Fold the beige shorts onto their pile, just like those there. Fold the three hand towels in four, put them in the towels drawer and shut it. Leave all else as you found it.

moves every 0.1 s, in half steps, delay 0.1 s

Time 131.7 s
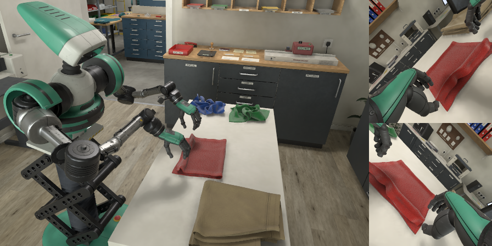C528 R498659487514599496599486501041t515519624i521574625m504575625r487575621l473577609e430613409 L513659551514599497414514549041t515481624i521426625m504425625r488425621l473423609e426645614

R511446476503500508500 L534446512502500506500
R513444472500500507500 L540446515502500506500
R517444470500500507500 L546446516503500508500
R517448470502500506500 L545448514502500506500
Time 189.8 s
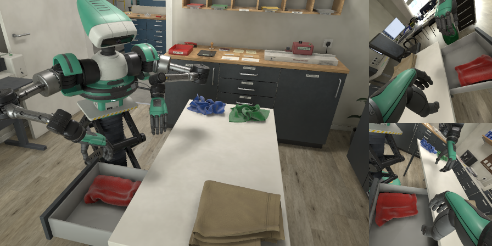C528 R423648459500600500576499565047t515516624i521577625m504578625r487578621l473580609e336604482 L474646513500600500490500600046t515484624i521422626m504423625r488422622l472420609e525610603

L538520463500508500500e500500500
L551528450500510500500
L557530444498512501500
L559532443498512501500
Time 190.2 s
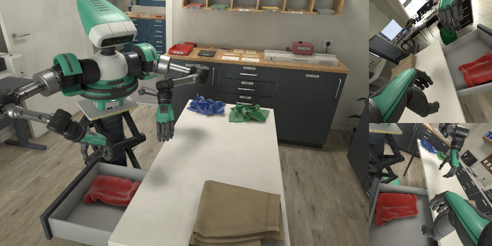C528 R423648459500600500576500565047t515516624i521577625m504578625r487578621l473580609e335604482 L484651503500600501497499600046t515484624i521422626m504423625r488422622l472420609e524612601

L560530442499512498500
L560532442499512498500
L559532443498512501500
L559530443498512501500
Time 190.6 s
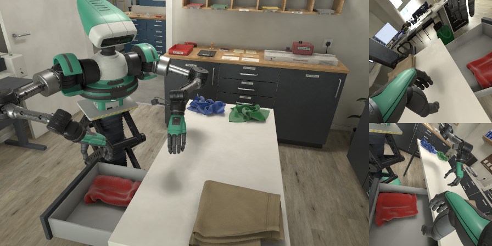C528 R423648459500600500576500565047t515516624i521577625m504578625r487578621l473580609e335604482 L497658491500600501507499600046t515484624i521422626m504423625r488422622l472420609e522614596

L560530442497512499500e486504459
L558530446499512498500
L545522459499508498500
L528514473499506498500
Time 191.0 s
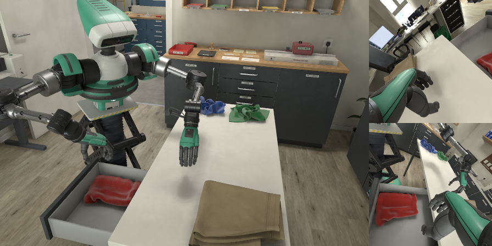C528 R423648458500600500576500565047t515516624i521577625m504578625r487578621l473580609e335604482 L509665480500600501515499599046t515484624i521422626m504423625r488422622l472420609e519616587

L513504487
L504500495
hold
hold
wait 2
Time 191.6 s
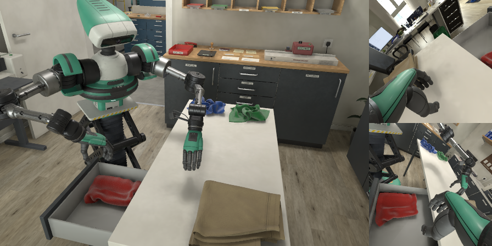C528 R423648458500600500576499565047t515516624i521577625m504578625r487578621l473580609e335604482 L511665478500600500516500599046t515484624i521422626m504423625r488422622l472420609e518616585

R505498504500504500500t500505500i500496500m500495500r500495500l500495500 L502496506500498500500t500495500i500505500m500504500r500505500l500504500
R512498507500508500500 L505492511
R519496511500514500500i500496500m500495500r500495500l500495500e502494499 L513488520500496500500i500506500m500504501r500506500l500504500
R530494517500518500500t500504500i500496500m500495500r500495500l500496500e500494500 L519482530500492500500t500496500i500505500m500504501r500504500l500505500
R540490522499526498500i500496500e503496498 L525478539500490500500t500501500i500501500m500499500
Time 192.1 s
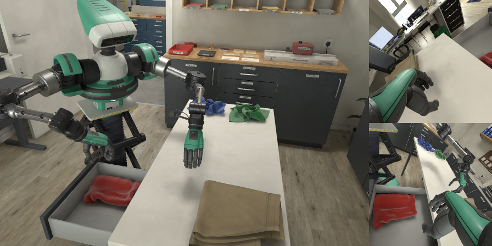C528 R426647460500600501581500559037t515521624i521573625m504572625r487573621l473574609e336603482 L512664481500600500514500599036t515479624i521428626m504427625r488428622l472425609e520615589

R548492526500530500500t500501500i499500500m500499500r500498500e505496497 L529474545500490500500t501493499i500504499m500502499
R552490529500532500500t500510498i500496499m500497499 L531472549501488502500t500499500i500501500m500503500
R552488529499534498500t500501500i500501500m500499500 L533470548501488502500t500496500i500503500m500502500
R552490529499534498500t500507499i500496500m500498500 L531472549500488500500t500490498i500506499m500503499
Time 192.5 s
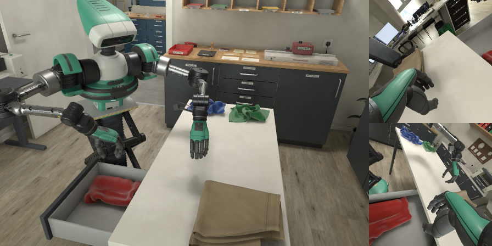C528 R437645466500600500592500540027t515527623i521569624m504568625r487570621l473572609e338603481 L519658491500600500505500600030t515475624i521432625m504430625r488430622l472428609e524613600

R552490529501534497500t500497501i500501501m500501501 L531472549500488500500t500501500i500499500m500501500
R552490529502534499500t500497501i500500501 L532472550500488500500
R551490527500534500500 L531472549501488502500
R552490529500534500500 L531472549501488502500t500502501
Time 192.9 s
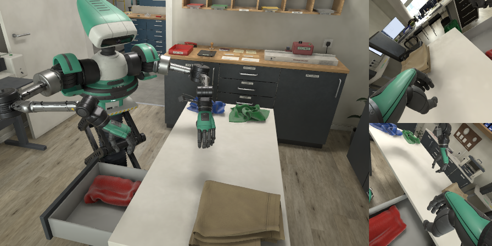C528 R448644471500600501599500515029t515525624i521570626m504569626r487570621l473572609e343602479 L526652501500600499496501600029t515475624i521432625m504431625r488430622l472428609e526610611

R552490529499534498500e536488489 L531472549502488499500e506478546
R552490529499534498500 L531470549502490499500
R551490527500534500500 L531470549500490500500
R552492529502534499500 L531472549500488500500
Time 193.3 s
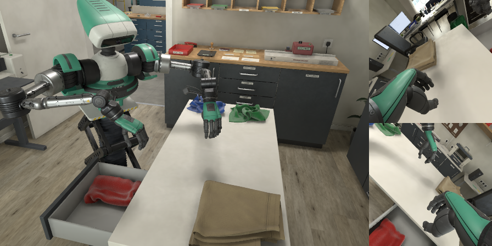C528 R459642477500600500600500490030t515525625i521570626m504569626r487570621l473572609e352600476 L532646512500600500488500599030t515476625i521431625m504431625r488430622l472428609e527606621

R553490528501536497500 L533472548501488502500
R553490528499536498500 L533472548501488502500
R552490529500534500500 L531472549500488500500
R550490530500532500500e571486500 L531472549500488500500
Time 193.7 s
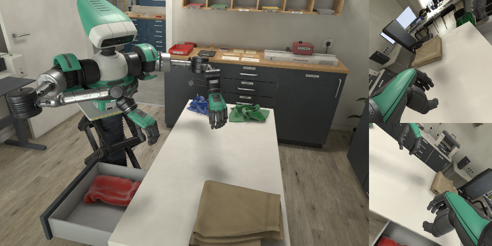C528 R470640483501600500594499465030t515525625i521569626m504569626r487570621l473572609e365599474 L539640522500600500479500598030t515476625i521431625m504431625r488430622l472428609e526604630

R548490526500532500500e571484504 L530472547500488500500
R543492522500530500500e564488507 L527476542502490499500
R536494519500524500500e555492508 L522480534502492499500
R525496513500516500500 L514486522
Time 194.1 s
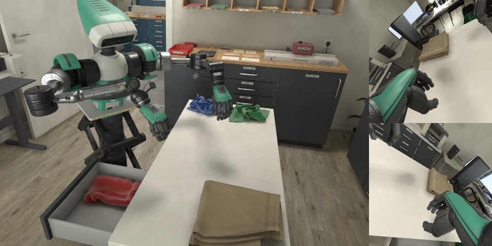C528 R480638489500600500583500445030t515525625i521569626m504569626r487570621l473572609e379596476 L546634532500600500471500596030t515476625i521431625m504431625r488430622l472428609e524601637

R514498507500510500500 L508492512500496500500
L503494505
L501498502
hold
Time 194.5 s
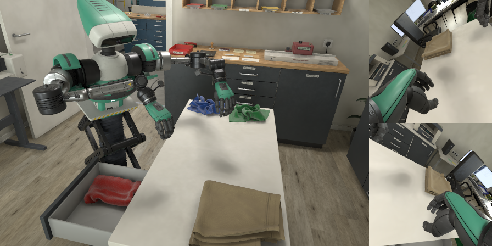C528 R483638490500600500580500440030t515525625i521569626m504569626r487570621l473572609e382596476 L547633534500600500468500595030t515476625i521431625m504431625r488430622l472428609e524601639

hold
hold
hold
B500501503
B498506512
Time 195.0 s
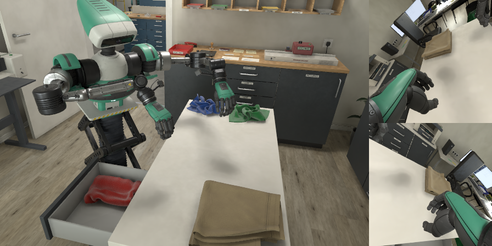C528 R483638490500600500580500440030t515525625i521569626m504569626r487570621l473572609e382596476 L547633535500600500468500595030t515476625i521431625m504431625r488430622l472428609e524601639

B495512524
B493519537
B490525549
B488530559
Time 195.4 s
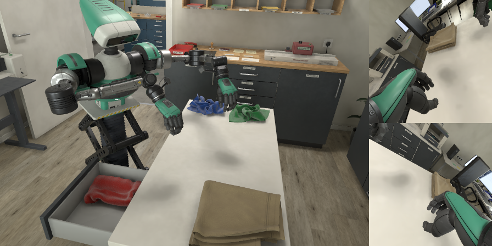C528 R498638506500600500586500449030t515525625i521569626m504569626r487570621l473572609e399596482 L557633557500600500458500591030t515476625i521431625m504431625r488430622l472428609e522601658

B486533566
B485536572
B484537576
B484538576
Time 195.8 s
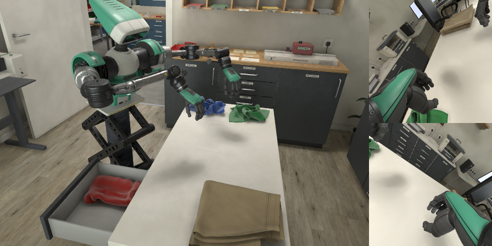C528 R521638543500600500595500468030t515525625i521569626m504569626r487570621l473572609e430596498 L568633605500600500440500580030t515476625i521431625m504431625r488430622l472428609e513601697

B484537575
B485535571
B487532565
B489528556
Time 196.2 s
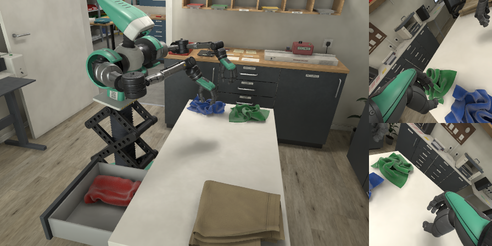C528 R537638585500600500599500489030t515525625i521569626m504569626r487570621l473572609e457596521 L570633656500600500425500566030t515476625i521431625m504431625r488430622l472428609e496601733

B491523546
B493517534
B496511522
hold
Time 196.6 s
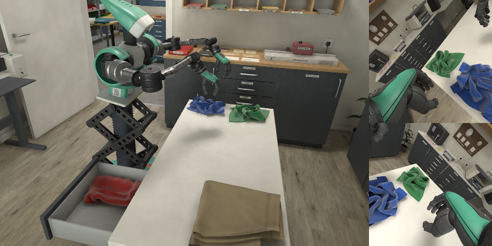C528 R541638607500600500600500500030t515525625i521569626m504569626r487570621l473572609e468596535 L566633681500600500418501557030t515476625i521431625m504431625r488430622l472428609e484601750

hold
hold
hold
hold
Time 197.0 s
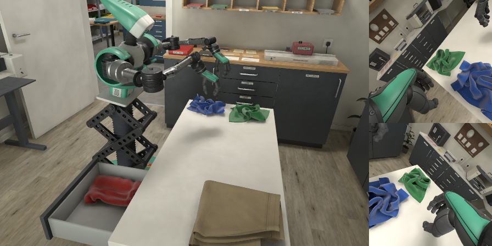C528 R541638606500600500600500500030t515525625i521569626m504569626r487570621l473572609e468596535 L566633680500600500418500557030t515476625i521431625m504431625r488430622l472428609e484601750

hold
hold
hold
R492504510t500503500i500497500m500497500r500497500l500497500
